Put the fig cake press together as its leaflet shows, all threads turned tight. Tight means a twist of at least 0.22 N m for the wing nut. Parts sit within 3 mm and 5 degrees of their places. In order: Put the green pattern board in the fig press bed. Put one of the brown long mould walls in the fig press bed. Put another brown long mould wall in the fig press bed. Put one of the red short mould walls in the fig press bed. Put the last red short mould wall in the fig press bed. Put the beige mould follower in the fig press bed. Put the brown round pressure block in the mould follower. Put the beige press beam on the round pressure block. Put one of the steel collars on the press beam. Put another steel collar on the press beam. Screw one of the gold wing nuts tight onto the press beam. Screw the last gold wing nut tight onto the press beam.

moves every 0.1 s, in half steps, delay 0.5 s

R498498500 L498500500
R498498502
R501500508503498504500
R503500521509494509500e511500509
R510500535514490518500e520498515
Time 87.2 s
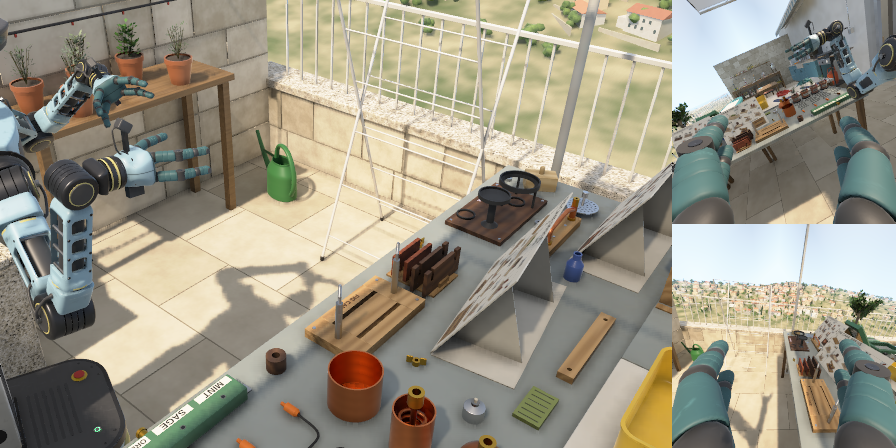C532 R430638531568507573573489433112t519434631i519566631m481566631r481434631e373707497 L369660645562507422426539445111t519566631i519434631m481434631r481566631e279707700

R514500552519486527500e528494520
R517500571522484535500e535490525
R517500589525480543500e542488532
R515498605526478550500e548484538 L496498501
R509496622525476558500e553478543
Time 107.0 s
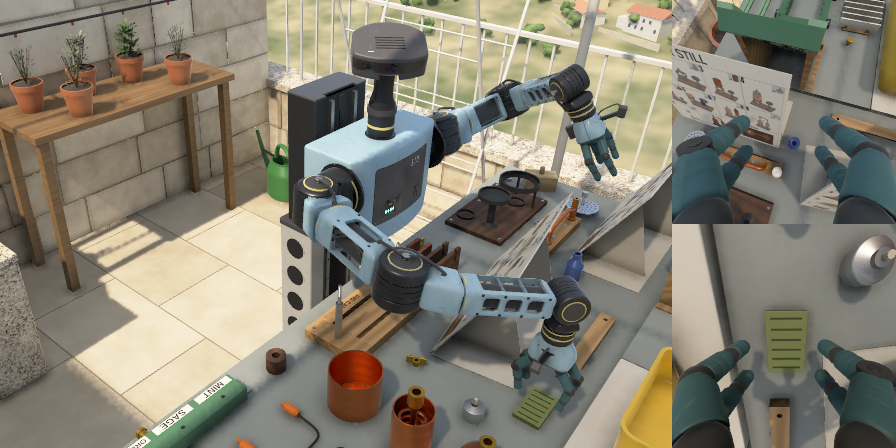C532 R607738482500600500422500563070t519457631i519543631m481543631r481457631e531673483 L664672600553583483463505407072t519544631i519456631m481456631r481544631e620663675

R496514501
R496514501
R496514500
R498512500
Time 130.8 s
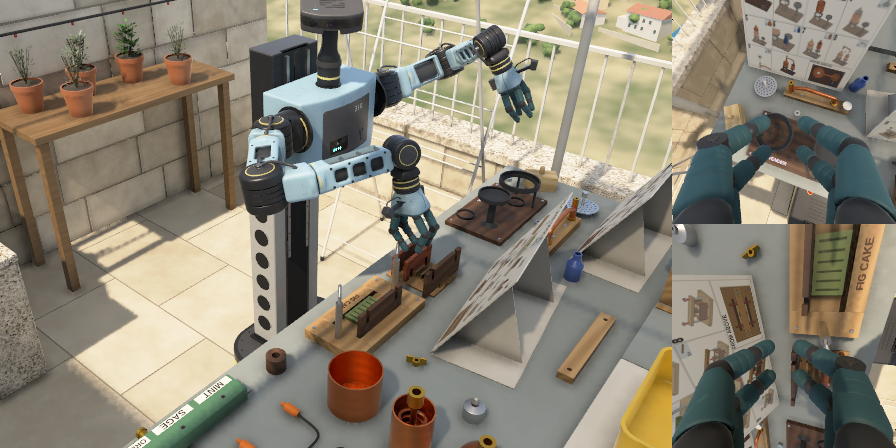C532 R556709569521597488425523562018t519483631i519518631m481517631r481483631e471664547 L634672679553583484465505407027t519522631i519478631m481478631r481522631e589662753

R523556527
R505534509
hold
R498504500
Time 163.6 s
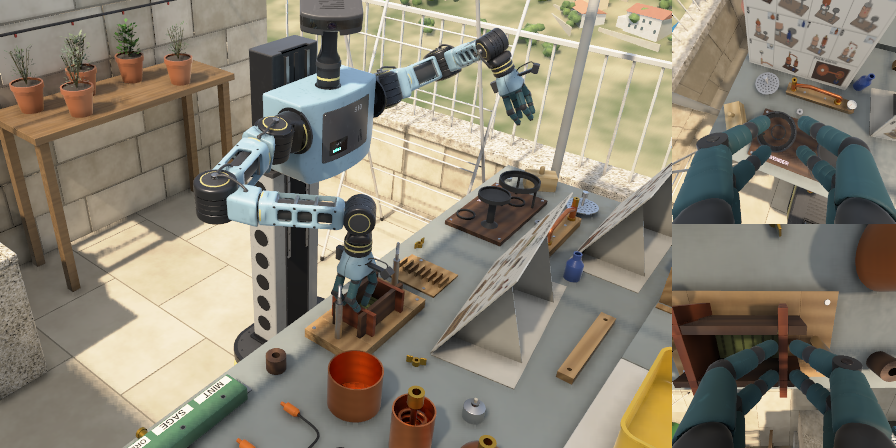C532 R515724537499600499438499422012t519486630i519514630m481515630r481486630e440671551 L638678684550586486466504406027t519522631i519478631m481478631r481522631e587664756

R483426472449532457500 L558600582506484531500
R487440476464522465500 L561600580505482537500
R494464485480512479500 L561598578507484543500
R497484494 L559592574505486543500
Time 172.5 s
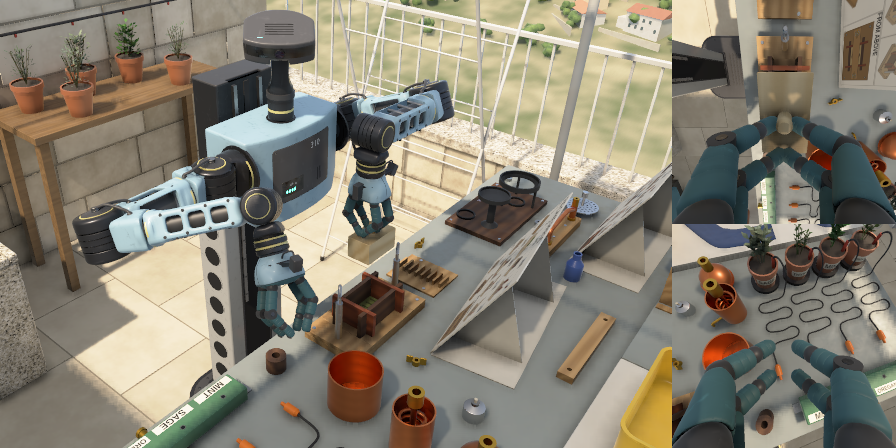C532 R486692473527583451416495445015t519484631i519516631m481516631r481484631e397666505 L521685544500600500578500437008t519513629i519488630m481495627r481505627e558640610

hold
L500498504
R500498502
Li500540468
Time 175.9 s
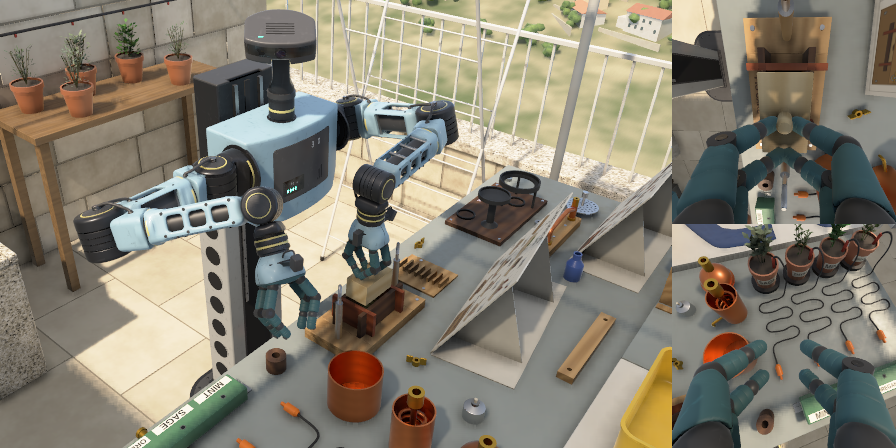C532 R485693472527583452416495446033t519475631i519524631m481525631r481475631e397666505 L521714544497600502577504436008t519513630i519488629m481495627r481505627e562652608

hold
Lt500473486i500538470
hold
hold
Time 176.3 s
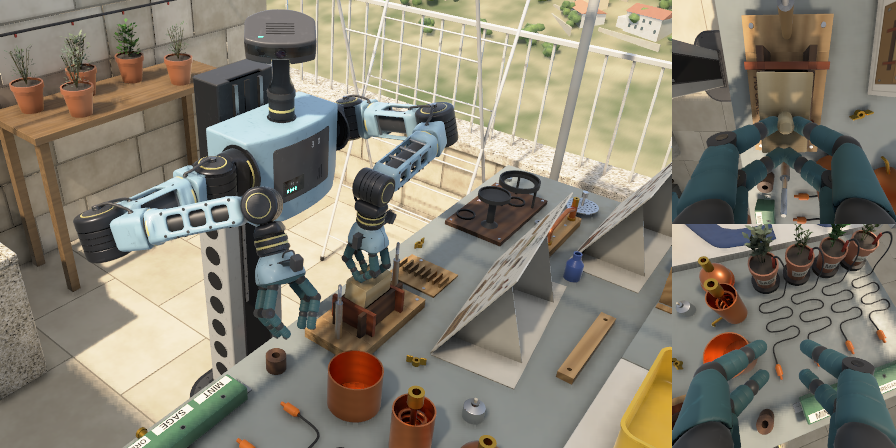C532 R485693473527583452416495446033t519475631i519524631m481525631r481475631e397666505 L521715544497600502577504436008t519514630i519489629m481495627r481505627e562653608

L500488504
L500478504
L500478504
hold
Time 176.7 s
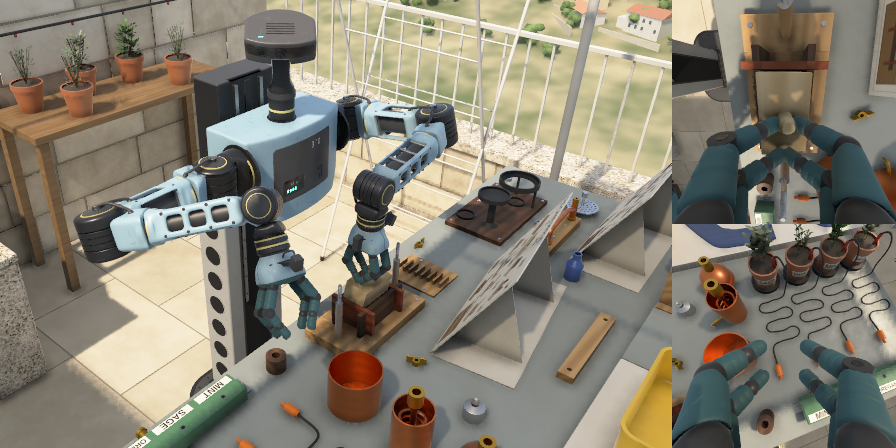C532 R485693473527583452416495446033t519475631i519524631m481525631r481475631e397666505 L521716543497600502577504436008t519515630i519490628m481495627r481505627e562653608

L500494502
hold
Lt500473484i500537471
L498498504500500498500
L496498503492498487500
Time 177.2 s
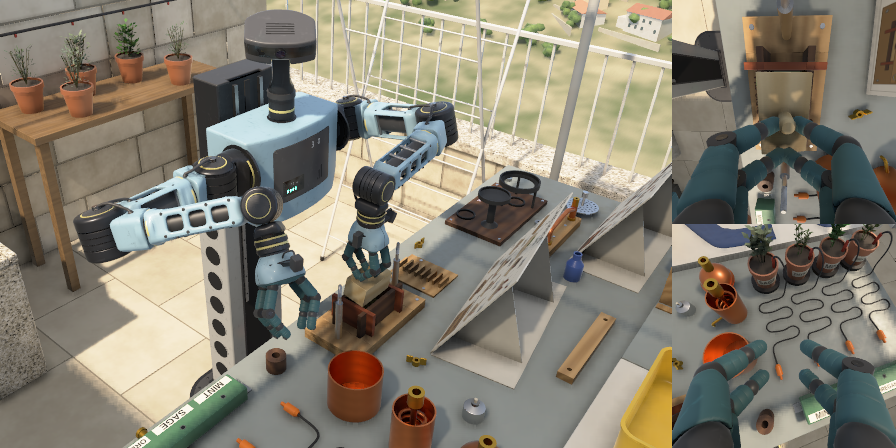C532 R485693473527583452416495446033t519475631i519524631m481525631r481475631e397666505 L521713544497600502577504436008t519515630i519490628m481495627r481505627e562652608

L491500505483498476500
L491502505485498478500
L496504503
L500508502
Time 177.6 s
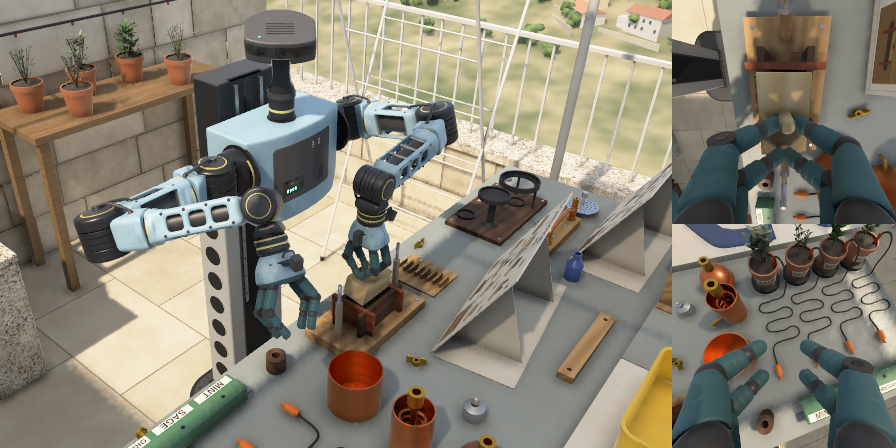C532 R485693472527583452416495446033t519475631i519524631m481525631r481475631e397666505 L521713543497600502577504436008t518515630i519490628m481495627r481505627e562652608

L500508502
L500510504
L498508504
L500508504
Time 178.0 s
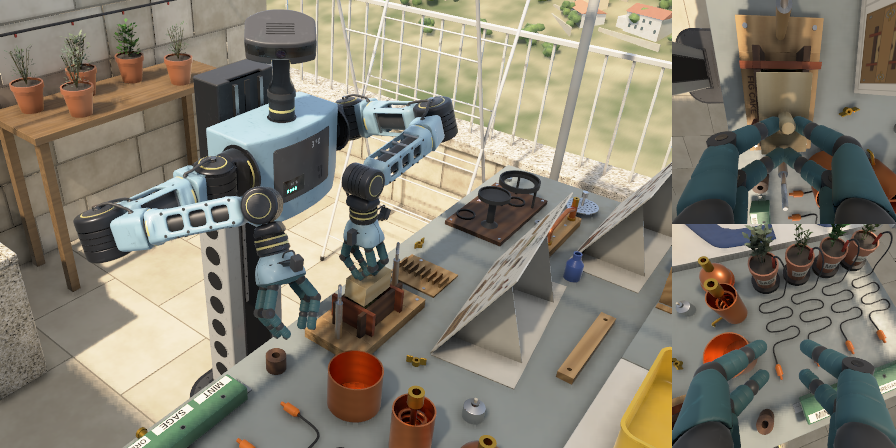C532 R485693473527583452416495446033t519475631i519524631m481525631r481475631e397666505 L520714544508600495577491437008t518515630i519490628m481495627r481505627e560649608

L498508502
L498508500
hold
Li500537472
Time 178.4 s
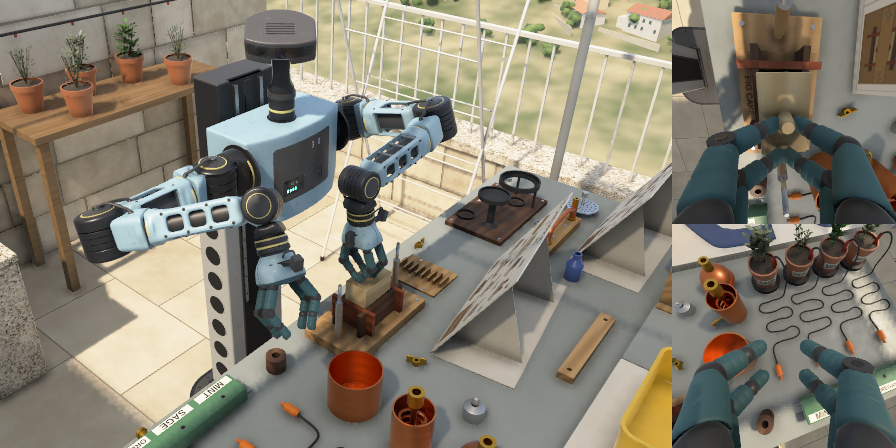C532 R485693473527583452416495446033t519475631i519524631m481525631r481475631e397666505 L520716544509599494577490437008t519515630i519490628m481495627r481505627e560649608

hold
hold
L500520504
L500542504
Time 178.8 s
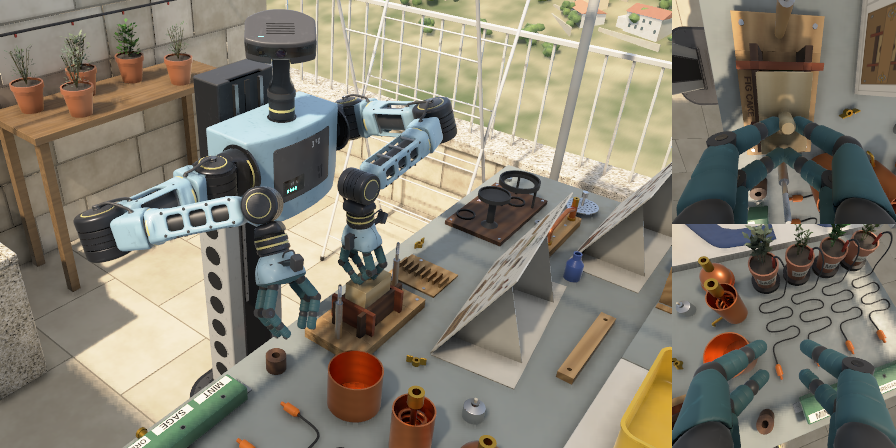C532 R485693472527583452416495446033t519475631i519524631m481525631r481475631e397666505 L520717543509599495577490437008t518515630i519490628m481495627r481505627e560650607

L500556504
L500554502
L500536502
L500516502
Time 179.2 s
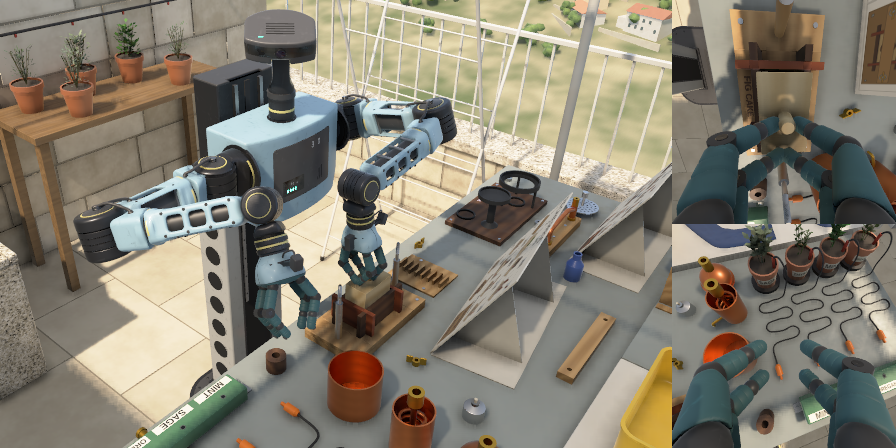C532 R485693473527583452416495446033t519475631i519524631m481525631r481475631e397666505 L520718543509599494577490437008t518515630i519490628m481495627r481505627e560650607

hold
hold
hold
L500498502
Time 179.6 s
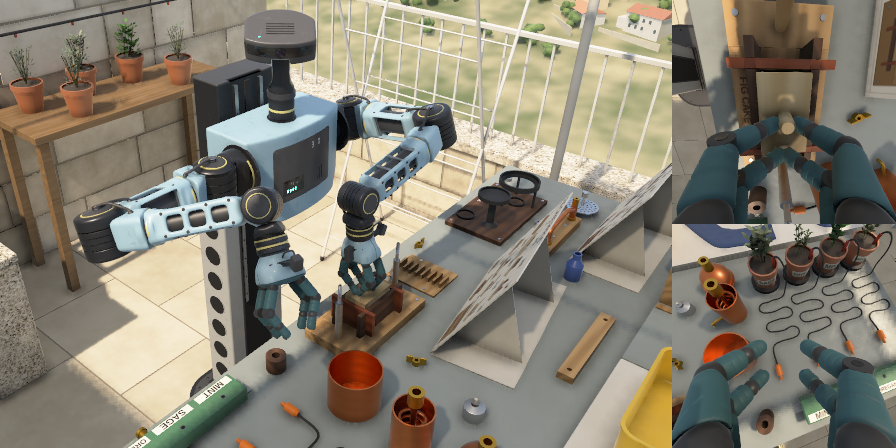C532 R485693472527583452416495446033t519475631i519524631m481525631r481475631e397666505 L520727543508600495577490437008t518515630i519490628m481495627r481505627e560655606

hold
hold
hold
hold
hold
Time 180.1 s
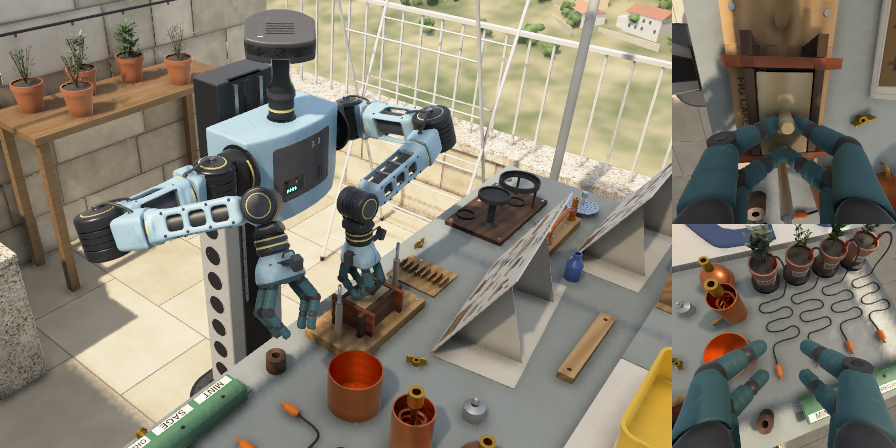C532 R485693473527583452416495446033t519475631i519524631m481525631r481475631e397666505 L520727543509599495577490437008t518514630i519490628m481495627r481505627e560655606

Lm500530476r500470476
Li500537473m500529477r500471477
Rt500499500i500502500m500502500r500498500 Lt500474486i500535475m500527478r500473478
Rt500495500i500506500m500505500r500495500 Lt500487494i500519490m500513491r500487491
Rr500495500 Lt500501500i500500499m500496500r500504500
Ri500504500 Lt500502500i500498500m500494500r500506500
Lt500504500i500496500m500492501r500508501
Lm500495501r500505501
hold
R496512516504500502500 L500480504t500500501i500498501m500495502r500505502
R490536535509500505500 L500452504t500500501i500496502m500493503r500507503
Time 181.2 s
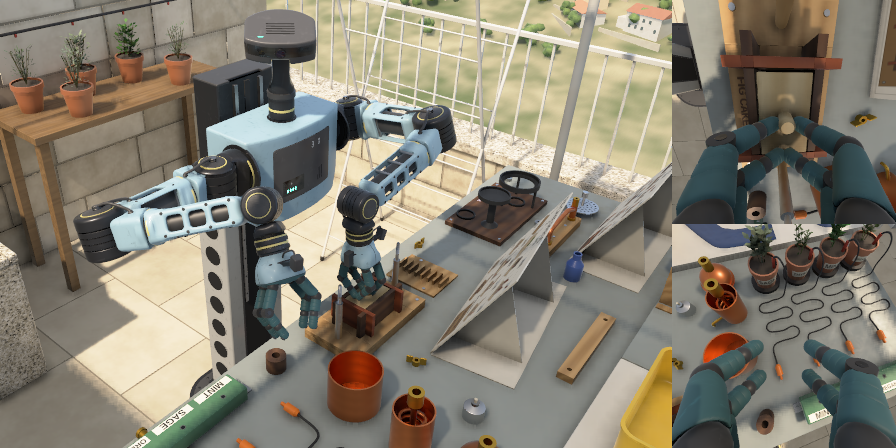C532 R485693473527583452416495446043t519470631i519529631m481529631r481471631e397666505 L520727543509599494577490437013t518516630i519487629m481492627r481508627e560655606

R481566558521498513500 L509416511494506497500t500501501i500496502m500493503r500507503
R474590579532498518500 L523386525487516494500i500496501m500495502r500505502
R470604591539498523500 L546382548473528489500i500497501m500497501r500503501
R470610597545498526500 L571394573462536483500m500498501r500502501
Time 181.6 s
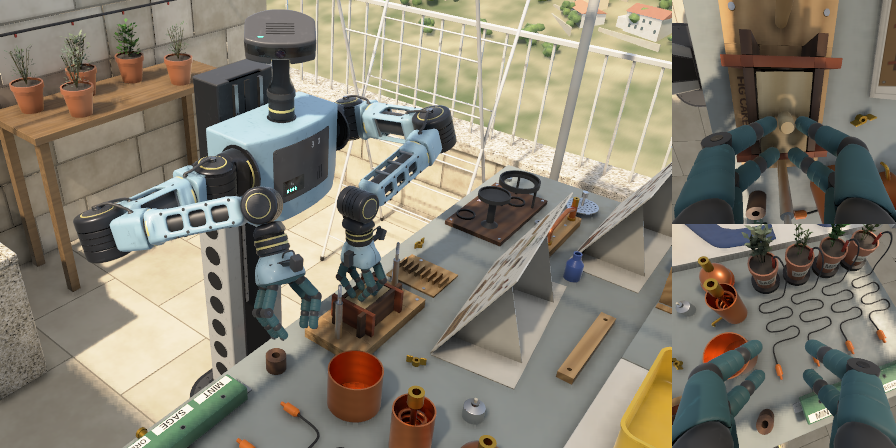C532 R485693473527584452416495445043t519470631i519530631m481529631r481470631e397666505 L520727543508599495577490437018t518519630i519485629m481487628r481513628e560654606

R469614599547496528500 L593420592456540478500
R470612597545496526500 L606442606457542472500
R473600585537498523500 L609460610470544468500
R477580570528500516500 L609472610492544467500
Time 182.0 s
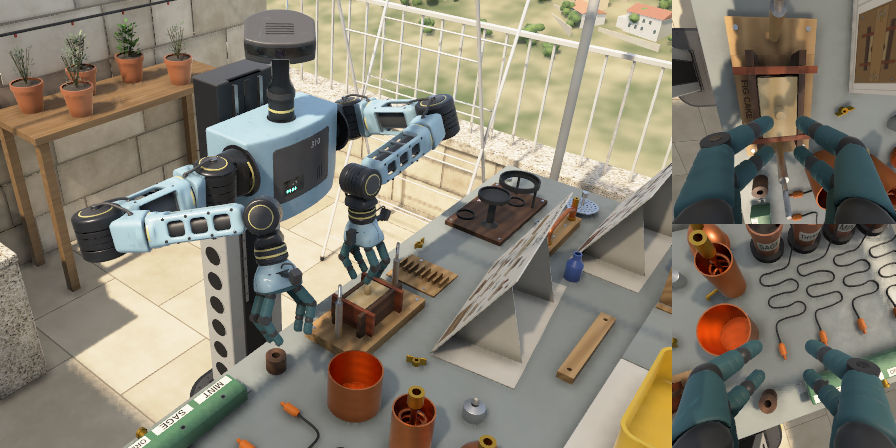C532 R480710487517594469417497444043t519470631i519530631m481529631r481470631e395667507 L525707548511598483569480431023t518520631i519480631m481480630r481520631e565646614

R484552546517500510500 L611478609512542465500e498528657
R491526525 L614480607528542467500e484524627
L614482607536540466500e478522610
R500500504502500500500 L613482609538540467500
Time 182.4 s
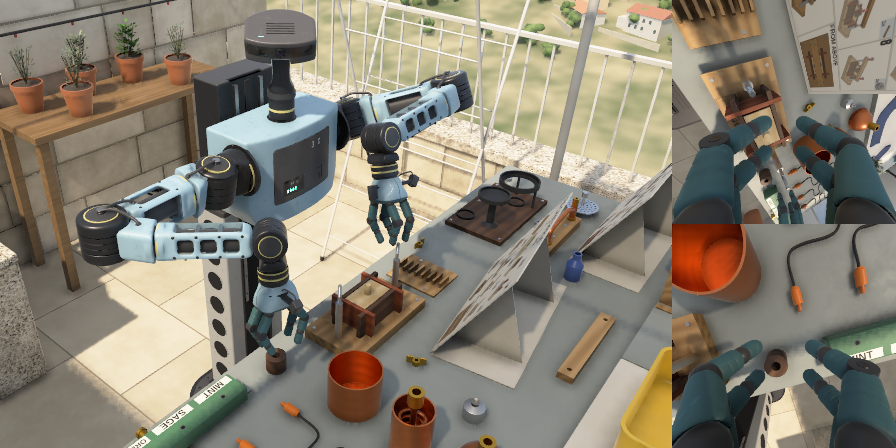C532 R475729503503600494419499442043t519470631i519530631m481529631r481470631e397668505 L543697565518588457545453424024t518520631i519480631m481479631r481521631e576645647

L613484609539540465500
R500498500 L613484609539538461500
L613484609539536459500
R498500500 L613486609539534459500
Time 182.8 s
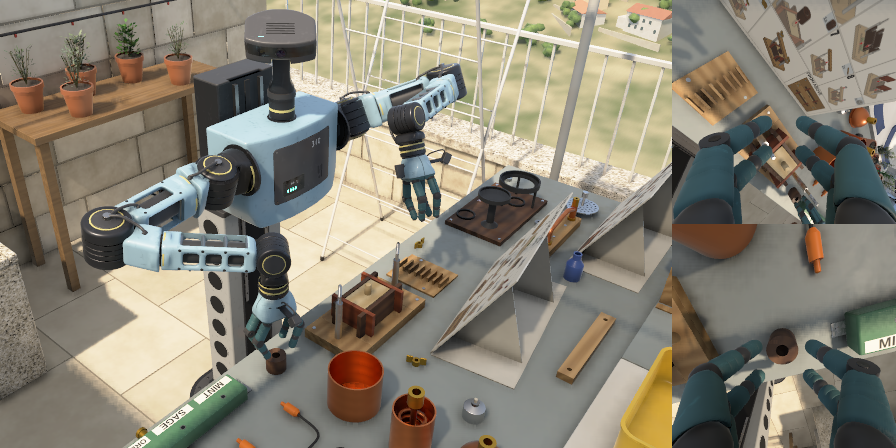C532 R473735508500600500419500442043t519470631i519530631m481529631r481470631e398669504 L563693583526590464515460410024t518520631i519480631m481479631r481521631e575650673

L613490609537532462500
L611496609532528470500
L599506597525524477500
L577518576518518484500
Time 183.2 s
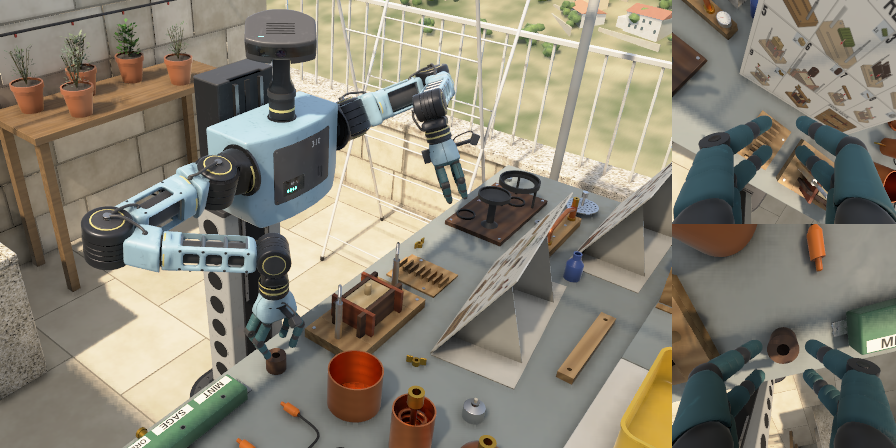C532 R474734508500600500419500442043t519470631i519530631m481529631r481470631e398669504 L581691600538589475489477403024t518520631i519480631m481479631r481521631e569657688

L548520548
L525514525505506495500
L509506511502502496500
hold
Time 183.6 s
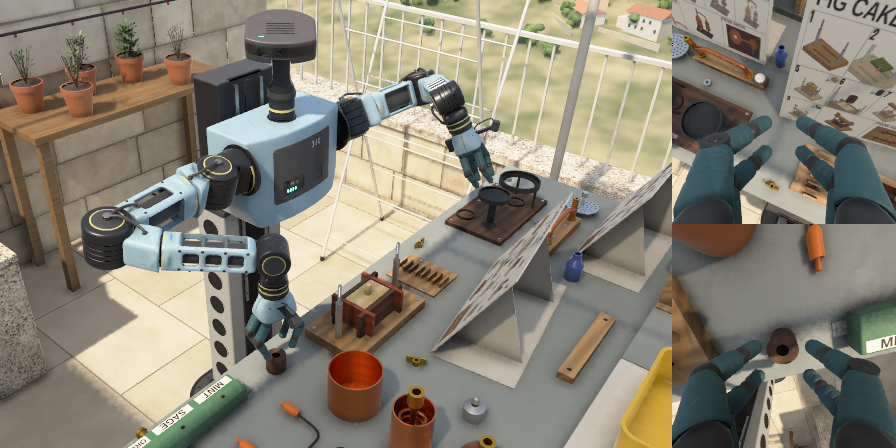C532 R474734508500600500419500442043t519470631i519530631m481529631r481470631e398669504 L602690620551585483468501405024t518520631i519480631m481479631r481521631e562665700

hold
hold
hold
L498500500
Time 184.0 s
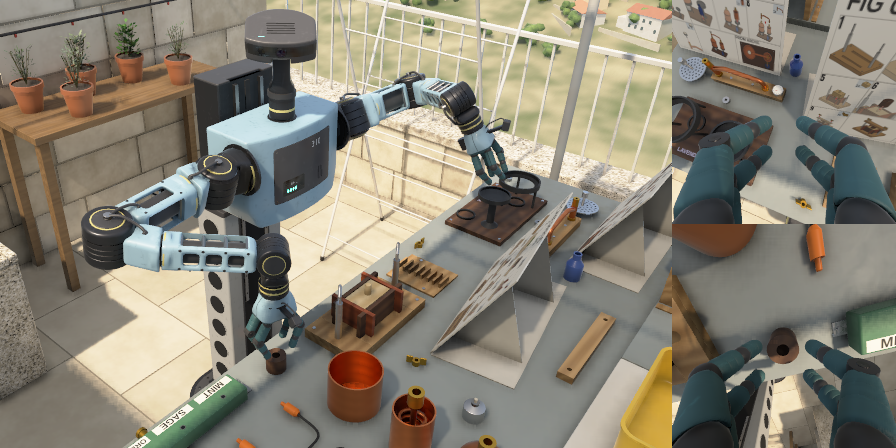C532 R474734508500600500419500442043t519470631i519530631m481529631r481470631e398669504 L607692624553584484464505407024t518520631i519480631m481479631r481521631e558668703

R498500500 L496500498
hold
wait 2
R498504502
R500522504
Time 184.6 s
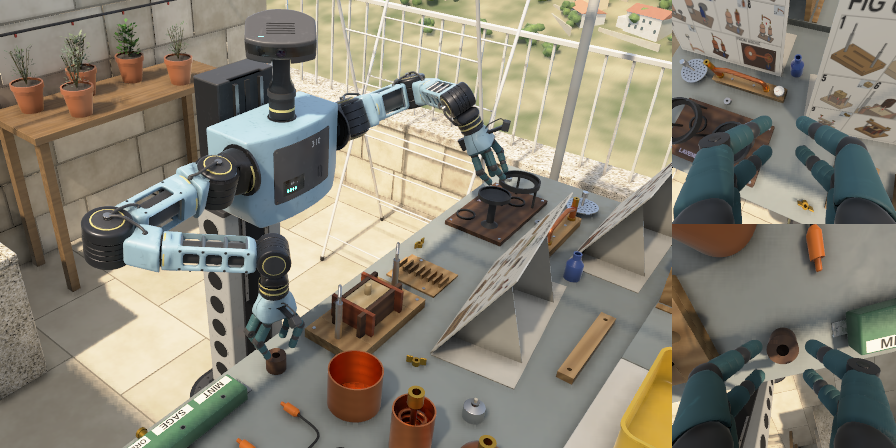C532 R474734508500600500419500442043t519470631i519530631m481529631r481470631e398669504 L607693624553583485465505407024t518520631i519480631m481479631r481521631e558668703

R501542504
R501554504
R500552504
R498536502
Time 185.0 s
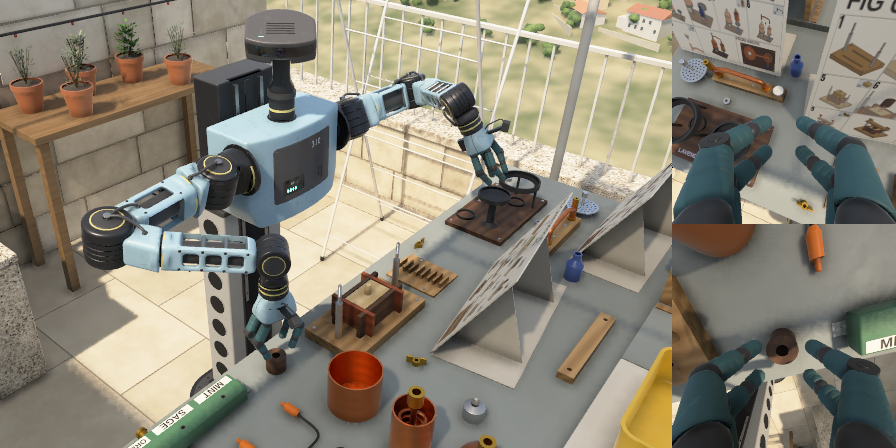C532 R473735508500600500419500442043t519470631i519530631m481529631r481470631e398669504 L607693624553583485465505407024t518520631i519480631m481479631r481521631e558668703

hold
hold
hold
hold
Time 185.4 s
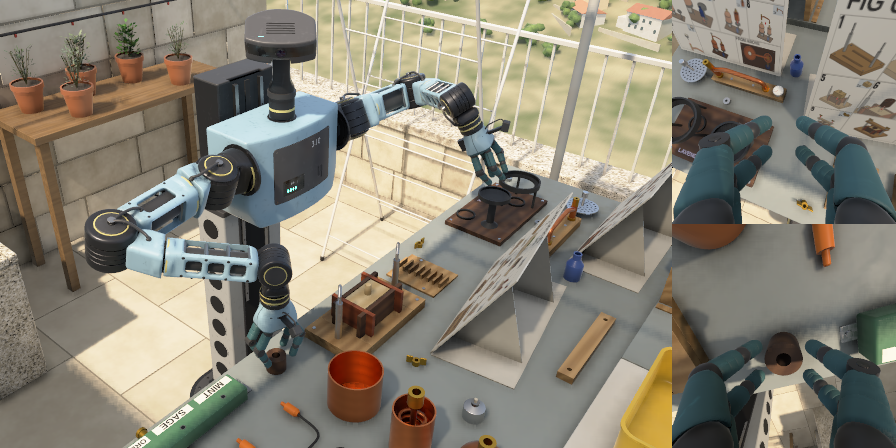C532 R474743508499600500419500442043t519470631i519530631m481529631r481470631e400671503 L607693624553583485465505407024t518520631i519480631m481479631r481521631e558668703

Rt500511500i500488500m500489500r500512500
hold
Rt500502500i500495499m500495499r500505499
Rt500512496i500480493m500479493r500519493
Rt500505499i500492498m500492498r500508498
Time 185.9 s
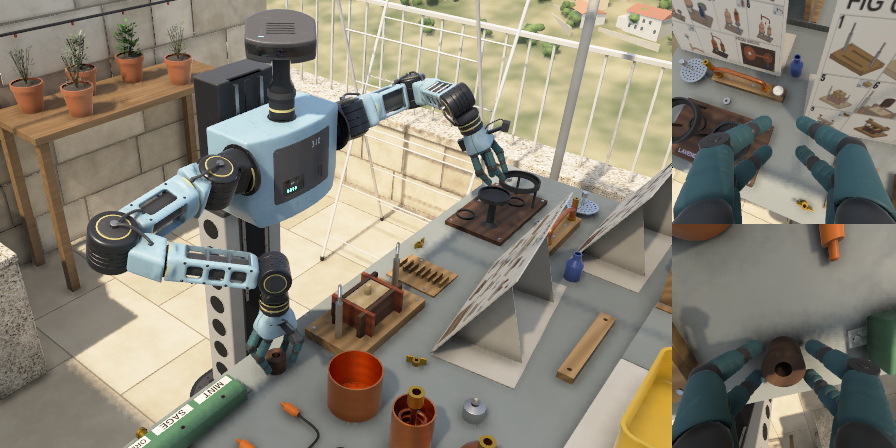C532 R474745508500600500419500442043t519470631i519530631m481529631r481471631e400671503 L607693624553583485465505407024t518520631i519480631m481479631r481521631e558668703

Rt500516495i500477491m500477491r500524491
Rt499524489i500464479m500465479r500537479
Rt499526487i500461475m500462476r500539475
R500484502t499522489i500465480m500467480r500534480
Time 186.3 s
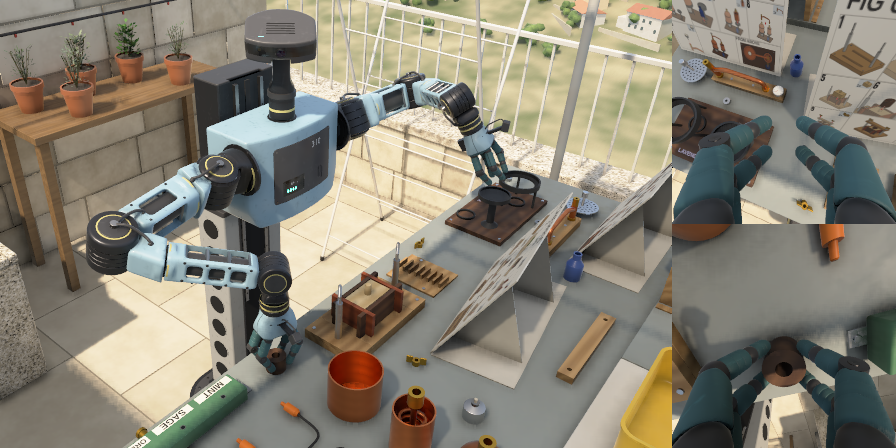C532 R474745508500600500419500442021t519480630i519518630m481517630r481481630e400671503 L607693624553583485465505407024t518520631i519480631m481479631r481521631e558668703

R500454502t499519492i500469483m500471484r500530484
R504418502t499517493i500471485m500474486r500527486
R507386507t499516494i500473487m500476488r500526487
R518368516t498515494i500474487m500477488r500524488
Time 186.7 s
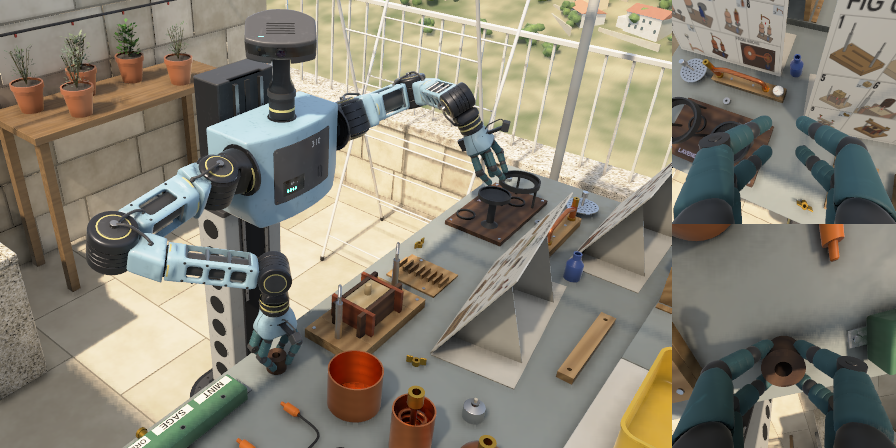C532 R474745508500600500419500442018t520483629i519517630m481515630r481484630e400671503 L607693624553583485465505407024t518520631i519480631m481479631r481521631e558668703

R529360526t498514494i500475488m500478489
R548364538t498514495i500476489m500479490r500523489
R566378553e601490448 Le500500498
R582398567t499514495
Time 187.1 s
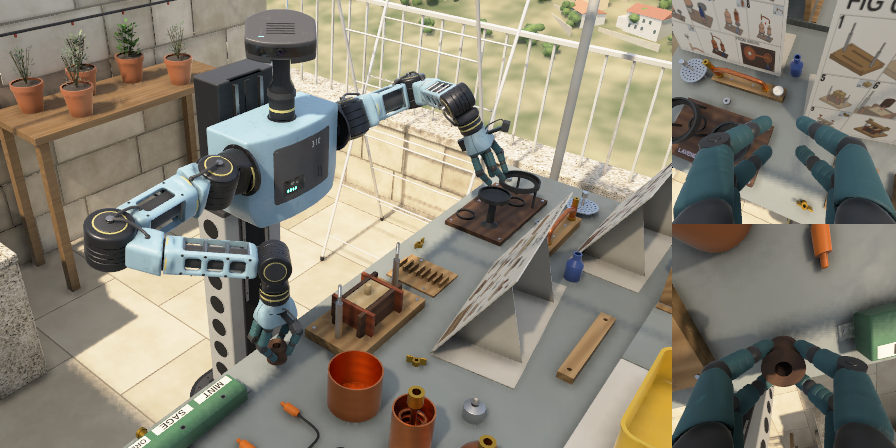C532 R474733509500600500419500442019t520483630i519518630m481515630r481484630e399669504 L607693624553583485465505407024t518520631i519480631m481479631r481521631e558668703

R597420579
R608444586
R615464593t499513495m500480491r500522490
R617486595
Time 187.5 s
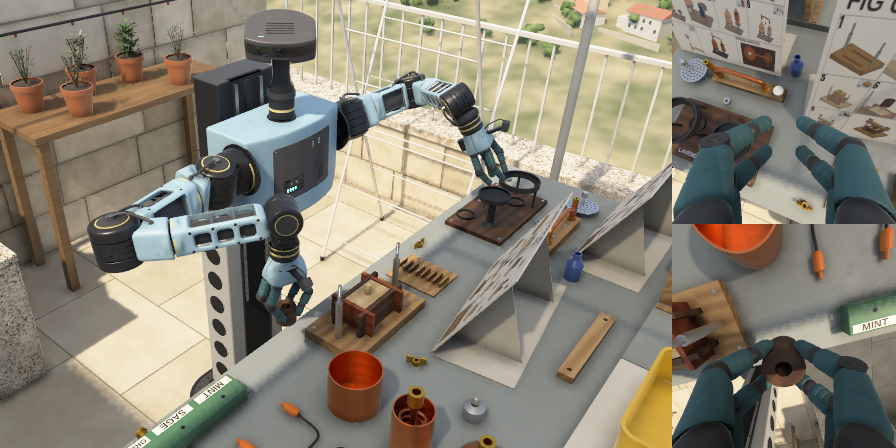C532 R482710514500600500419500442019t520482630i519518630m481515630r481484630e408668498 L607693624553583485465506407024t518520631i519480631m481479631r481521631e558668703

R617504595500500498500i501477490e657488520
R606534588e633500529
R590566574e605514531
R562586552
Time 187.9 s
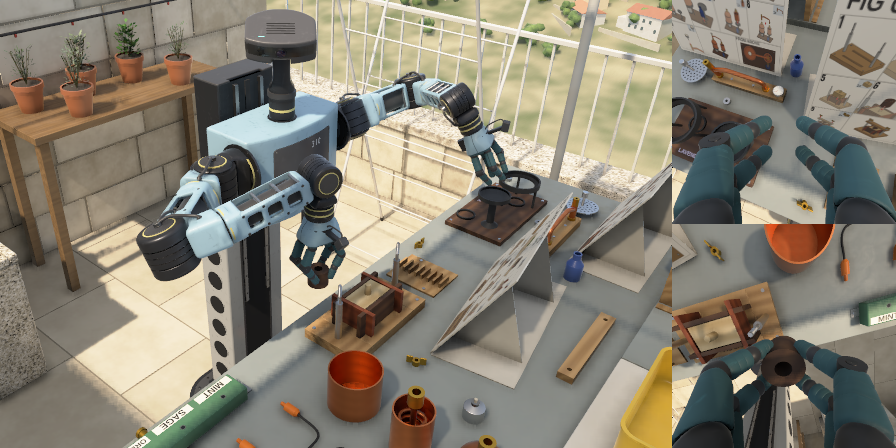C532 R500699528499600500419499442019t520482630i519518630m481515630r481483630e437665492 L607693624553583485465506407024t518520631i519480631m481479631r481521631e558668703

R535588529i501477490m501480491r501522490
R513568512i501477490m501480491r501522490
Ri501477490m501480491r501522490
Ri501477490m501480491r501522490
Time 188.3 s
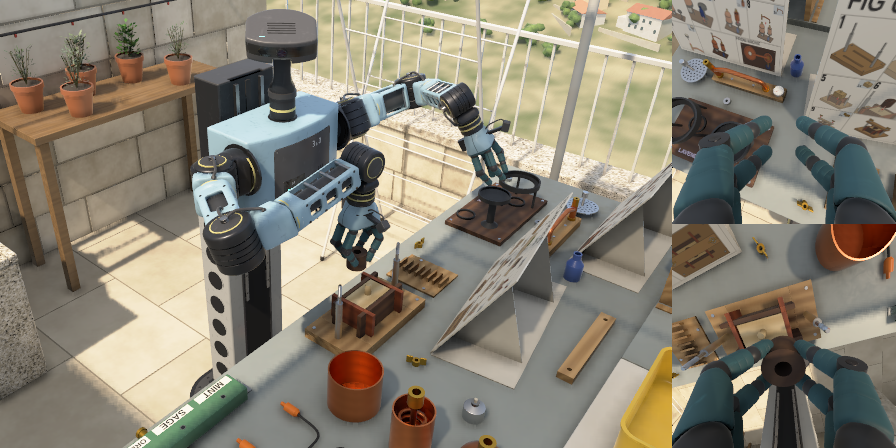C532 R519703543499600499419499442019t520482630i519518630m481515630r481483630e462664496 L607693624553583485465505407024t518520631i519480631m481479631r481521631e558668703

R498502500
hold
hold
R498500500
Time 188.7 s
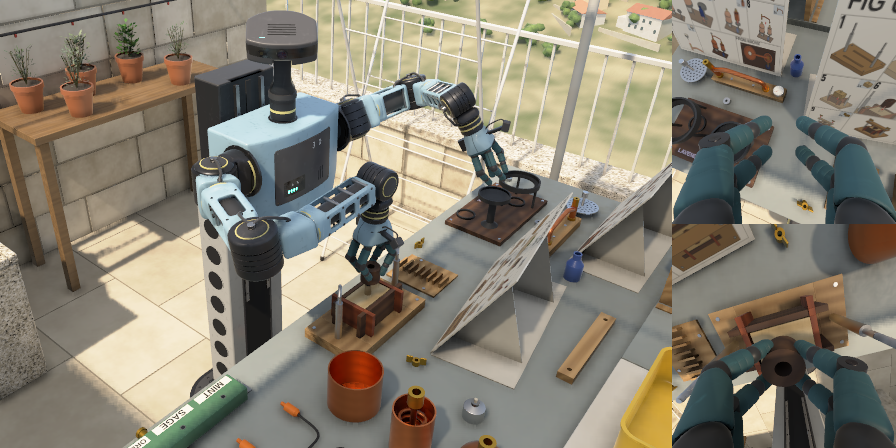C532 R524715547499600500419499442019t520482630i519518630m481515630r481483630e466669498 L607693624553583485465505407024t518520631i519480631m481479631r481521631e558668703

hold
R498500500
hold
R496500500
Ri501477490m501481491r501522490
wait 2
Ri501477490m501480491r501522490
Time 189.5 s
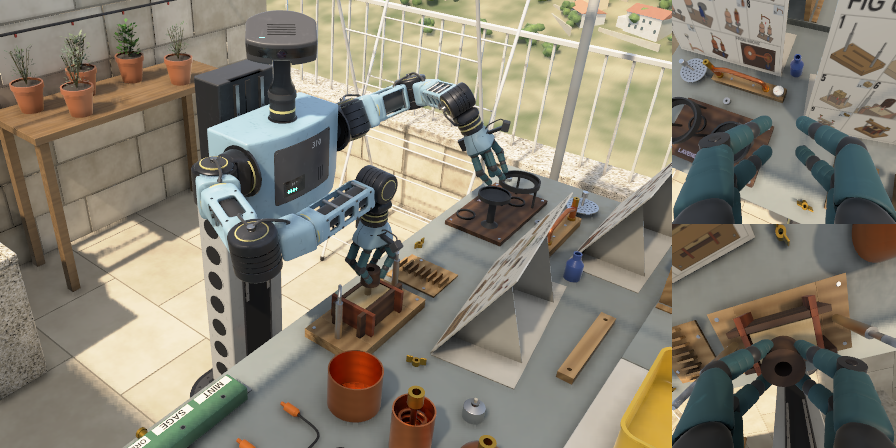C532 R524716547500600500419500442019t520482630i519518630m481515630r481483630e466670497 L607693624553583485465505407024t518520631i519480631m481479631r481521631e558668703

R496500503t498512496i501477490m501480491r501522490
R495502505i501477490m501480491r501522490
R496506503500498500500i501477490m501481491r501522490
R498510502i501477490m501481491r501522490
R498512500i501478490m501481492r501521490
R498512500i501478490m501481491r501521490
R496514500i501478490m501481491r501521490
R496514501i501478490m501481491r501521490
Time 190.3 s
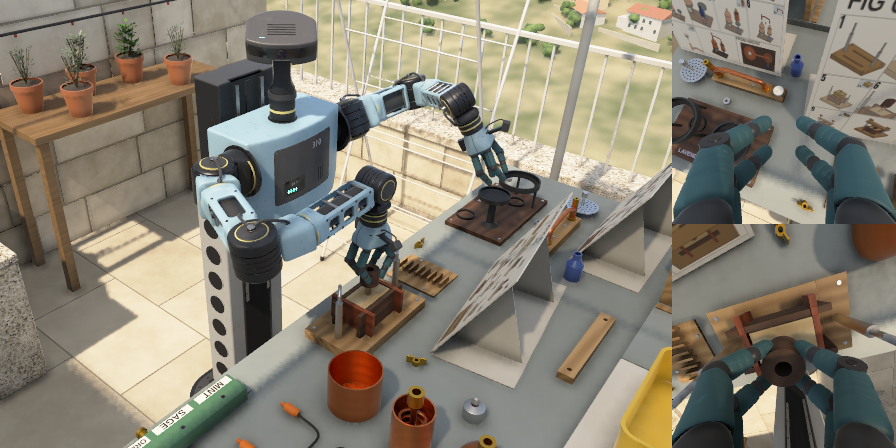C532 R523717547500600500419500441019t519482630i519518630m481516630r481483630e466670497 L607693624553583485465505407024t518520631i519480631m481479631r481521631e558668703

R498514502i501478490m501481491r501521490
R498512500i501478490m501481491r501521490
R498512500i501478490m501481491r501521490
R498514500i501478490m502481491r501521490
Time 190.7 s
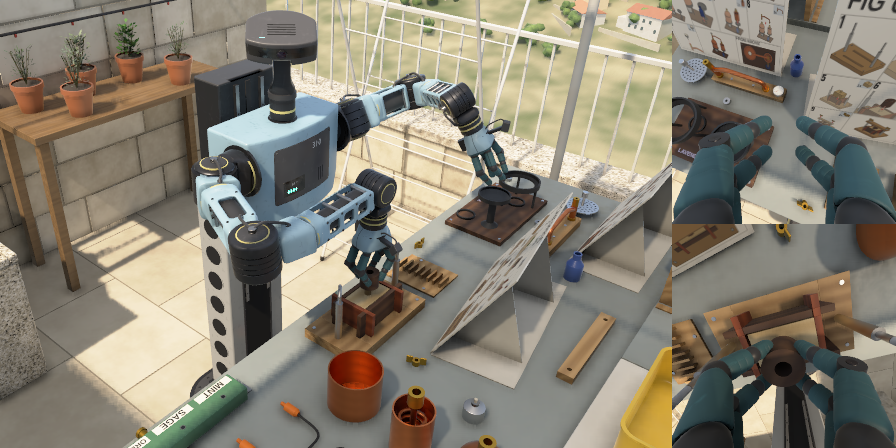C532 R523719547500600500419500441019t519482630i519518630m481516630r481483630e466671497 L607693624553583485465505407024t518520631i519480631m481479631r481521631e558668703

R498514500i501478490m502480491r501521490
R498514500i501477490m502480491r501521490
R498514500i502477490m502480491r502521490
Ri502477490m502481491r502521490
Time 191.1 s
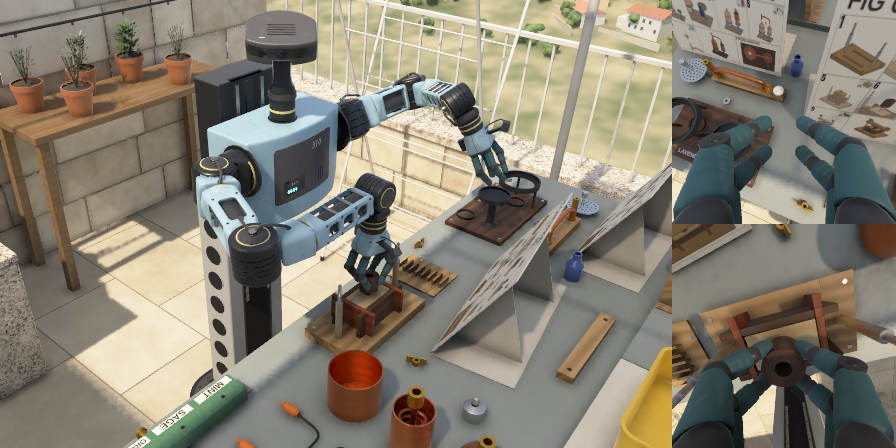C532 R523721548500600500419500441019t519482630i519518630m481516630r481483630e466672497 L607693624553583485465505407024t518520631i519480631m481479631r481521631e558668703

Ri502478490m502481491r502521490
Ri502477490m502481491r502521490
Ri502477489m502480491r502522490
Ri502477489m502480491r502522490
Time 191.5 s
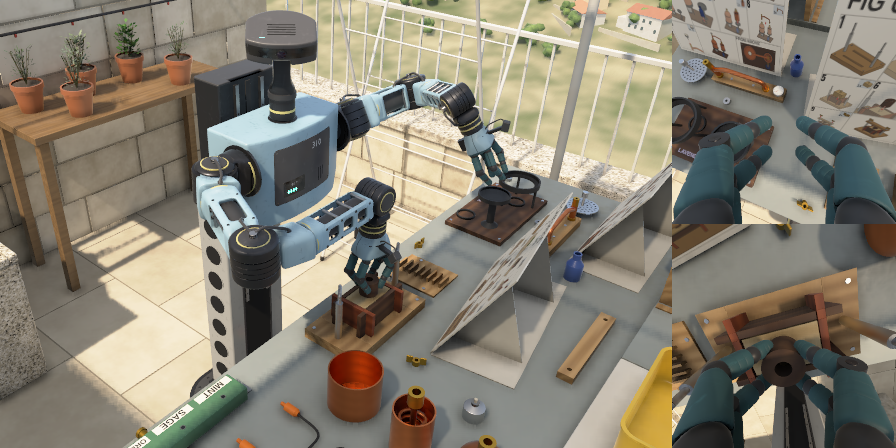C532 R523724547500600500419500441019t519482630i519518630m481516630r481483630e466673497 L607693624553583485465505407024t518520631i519480631m481479631r481521631e558668703

R498500500i502477489m502480491r502522489 L498498500
Ri502477489m502480491r502522489
Ri502477489m502480491r502522489
Ri502477489m502480491r502522490
Ri502477489m502480491r502522490
Ri502477489m502480491r502522490
Ri502477489m502480491r502522490
Ri502477489m502480491r502522490
Ri502478490m502481492r502521491 Lt500501500i500499500
Rt499506498i501489496m501491497r501510496 Lt500512500i500488500m500489500r500511500
Rt500499500i500501500m500501500r500499500
Rt500498500i500502500m500502500r500498500
Rt500496500i500504500m500504500r500496500
Rt500491500i500509500m500510500r500491500
Rt499489500i500510500m500512500r500489500
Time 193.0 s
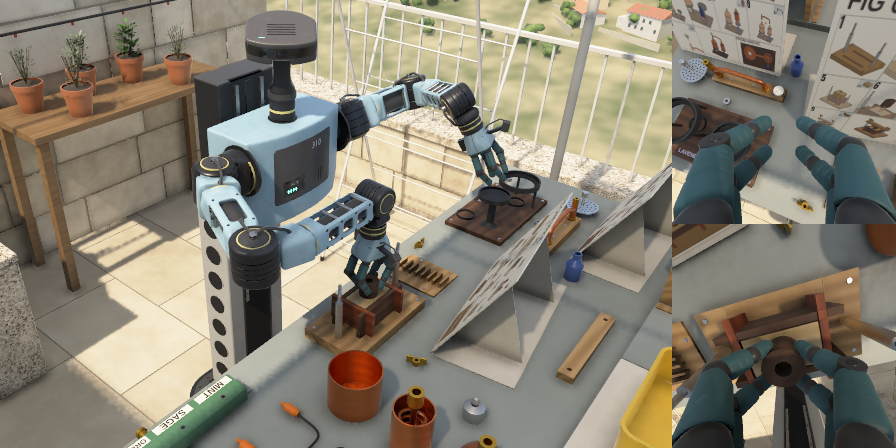C532 R523724547500600500419500441020t519482630i519518630m481516630r481483630e466673497 L607693624553583485465505407029t518523631i519478631m481478631r481522631e558668703

Rt499494501
Ri500503501m500504501r500496501
R496478500 L496490483494494501500
R496446500 L496478455485486504500
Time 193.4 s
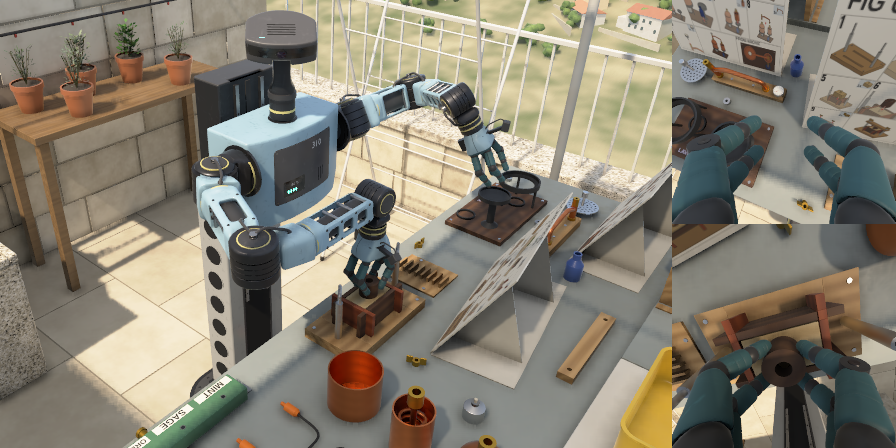C532 R523724547500600500419500441029t519477630i519523630m481521630r481478630e466673497 L607693624553583485465505407047t518532631i519468631m481468631r481532631e558668703

R486416482495500489500 L494460421470470510500
R472396452489500474500 L492446390456456517500
R452400417483502462500 L488436371443442523500
R433416389477502455500 L487432363436434526500
